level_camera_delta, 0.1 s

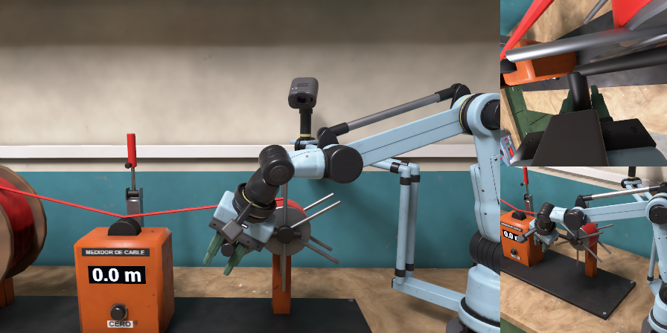R -55 258 609, -43 84 32, 88 47 -2, 28. Camera 440, 0 15 99, 100 1 0

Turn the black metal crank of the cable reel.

R500500500500500500515
